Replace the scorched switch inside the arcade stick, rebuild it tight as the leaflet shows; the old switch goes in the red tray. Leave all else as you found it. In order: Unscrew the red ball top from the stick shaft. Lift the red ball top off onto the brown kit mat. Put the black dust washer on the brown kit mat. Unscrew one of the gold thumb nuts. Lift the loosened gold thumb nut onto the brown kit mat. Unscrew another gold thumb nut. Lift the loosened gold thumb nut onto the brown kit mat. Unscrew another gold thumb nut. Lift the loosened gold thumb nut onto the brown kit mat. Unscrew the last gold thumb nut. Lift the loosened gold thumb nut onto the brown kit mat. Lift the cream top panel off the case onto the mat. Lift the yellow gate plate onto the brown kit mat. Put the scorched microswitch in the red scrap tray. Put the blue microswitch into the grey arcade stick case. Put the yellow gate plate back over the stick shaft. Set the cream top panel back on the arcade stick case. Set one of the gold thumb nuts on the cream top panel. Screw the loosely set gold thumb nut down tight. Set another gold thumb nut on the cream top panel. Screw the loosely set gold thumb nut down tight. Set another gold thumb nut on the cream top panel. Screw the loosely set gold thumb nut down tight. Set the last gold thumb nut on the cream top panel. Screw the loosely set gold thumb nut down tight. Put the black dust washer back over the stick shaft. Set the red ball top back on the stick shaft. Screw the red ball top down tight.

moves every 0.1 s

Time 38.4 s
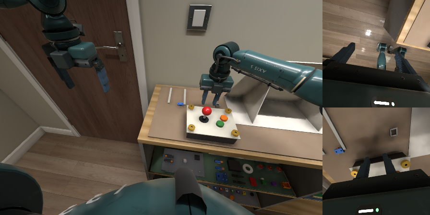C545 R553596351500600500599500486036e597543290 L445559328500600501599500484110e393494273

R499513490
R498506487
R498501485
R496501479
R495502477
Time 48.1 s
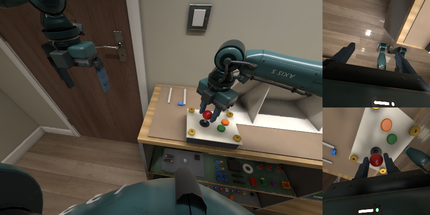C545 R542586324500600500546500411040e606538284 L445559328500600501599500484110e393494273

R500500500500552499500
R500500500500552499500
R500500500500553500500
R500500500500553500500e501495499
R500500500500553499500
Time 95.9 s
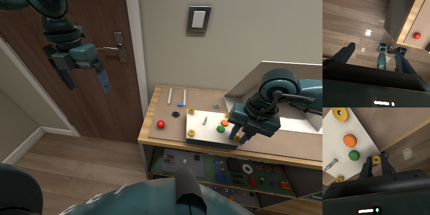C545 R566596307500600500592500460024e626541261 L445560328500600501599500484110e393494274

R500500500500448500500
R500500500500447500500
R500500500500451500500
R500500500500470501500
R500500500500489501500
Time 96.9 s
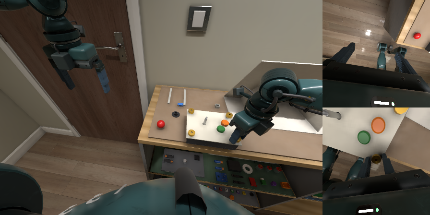C545 R566596307500600500589500545031e626541261 L445560328500600501599500484110e393494274

hold
R500500500500504500500
R500500500500523500500
R500500500500542499500e499497500
R500500500500551499500
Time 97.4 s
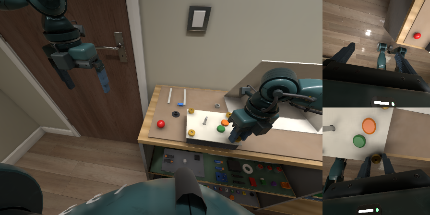C545 R566595307500600500599500513031e626539262 L445559328500600501599500484110e393494274

R500499500500552500500
R500499500500552500500
R500500500500553500500e500499500
R500501500500553500500
R500501500500552500500
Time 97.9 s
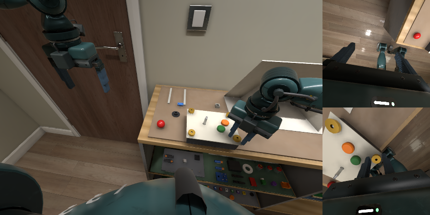C545 R566595307500600500571500430031e626540261 L445559328500600501599500484110e393494274

R500500500500553499500e499498501
R500499500500553499500
R500500500500552500500
R500500500500552500500
R500500500500553500500e500499500
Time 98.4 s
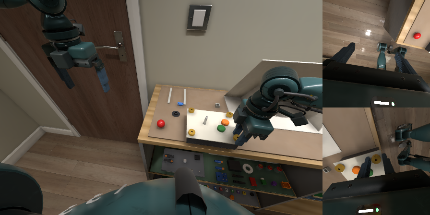C545 R566595307500600500469500405031e626539261 L445559328500600501599500484110e393494274

R500500500500553500500
R500500500500553499500
R500500500500553499500e500498500
R500500501500552500500
R500500500500552500500
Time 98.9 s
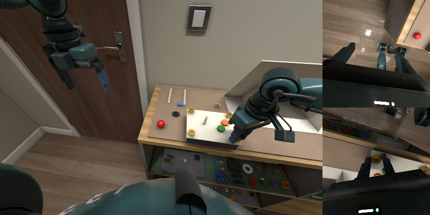C545 R566595307500600500406500466031e626539261 L445560328500600501599500484110e393494274

R500500500500553500500
R500500500500553499500e499497501
R500500500500552499500
R500500500500552500500
R500500500500553500500
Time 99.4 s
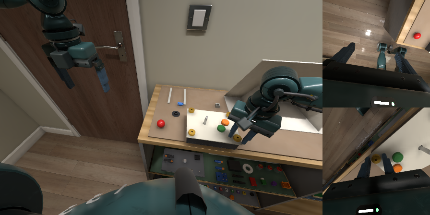C545 R566595307500600500427500569031e626538261 L445559328500600501599500484110e393494273

R500500500500553500500
R500500500500552500500e501497499
R500500500499549500500
R500500500499530500500
R500501500500510500500
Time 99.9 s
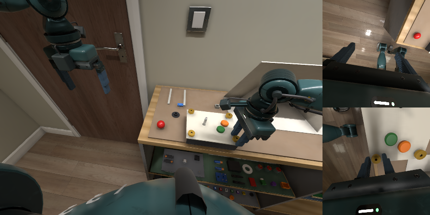C545 R566596307500600500503500600031e626540261 L445560328500600501599500484110e393495274

R500500500
R500500500500500500489
hold
hold
hold
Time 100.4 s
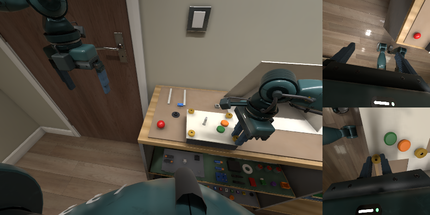C545 R566596307500600500506500600023e626539261 L445560328500600501599500484110e393495274

R500500500500496500496
R500500500500477500496
R500500500500458500500
R500500500500449500500
R500500500500448500500e500498500
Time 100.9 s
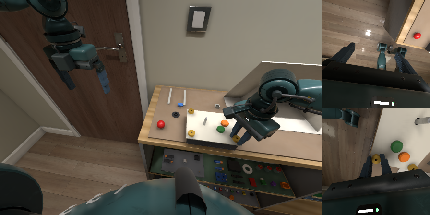C545 R566596307500600500454500589023e626540262 L445560328500600501599500484110e393495274

R500500500500448501500
R500500500500447501500
R500500500500447501500
R500500500501447501500
R500500500501448501500e500498499 Le500501500
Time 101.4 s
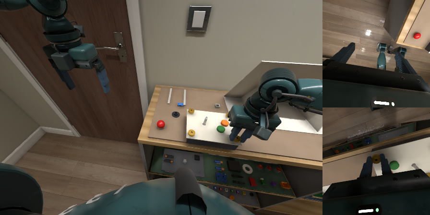C545 R566596307500600500402500519023e626540262 L445560328500600501599500484110e393494274

R500500500500448501500
R500500500500447500500
R500500500500447501500
R500500500500447501500
R500500500500447500500e501498499
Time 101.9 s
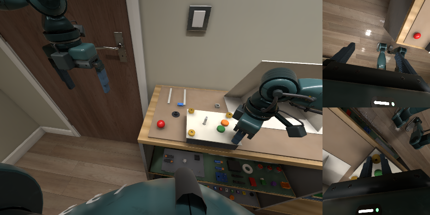C545 R566595307500600500439500421023e626540262 L445560328500600501599500484110e393494274

R500500500500447500500
R500500500500447501500
R500500500500448501500
R500500500500448500500
R500500500500447500500e500498500
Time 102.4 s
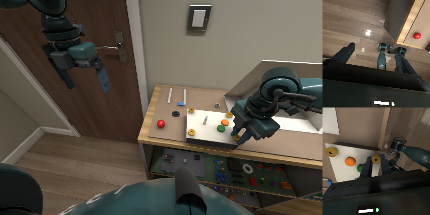C545 R566595307500600500534500406023e626540262 L445559328500600501599500484110e393494274

R500500500500447501500
R500500500500447501500
R500500500500447501500
R500500500500448500500e499498501
R500500500500448500500
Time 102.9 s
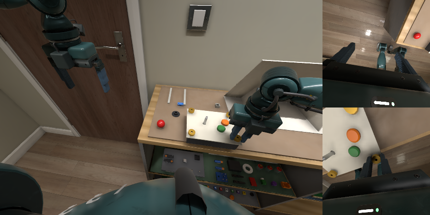C545 R566595307500600500598500479023e626539262 L445559328500600501599500484110e393494274

R500500500500447501500
R500500500500451501500
R500500500500470500500
R500500500500490500500
R500500500500498500500
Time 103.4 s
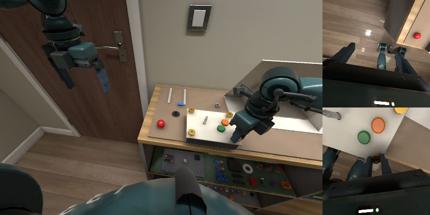C545 R566595307500600500590500544023e626540261 L445559328500600501599500484110e393494274

hold
hold
R500498500
R500496500
R500495500
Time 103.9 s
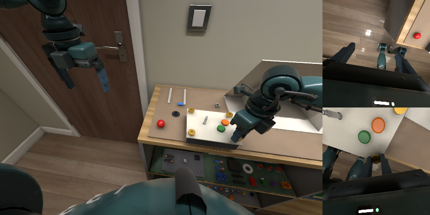C545 R566594307500600500589500545023e626540261 L445559328500600501599500484110e393494274

R500496500
hold
R500499500
hold
hold
R500489500
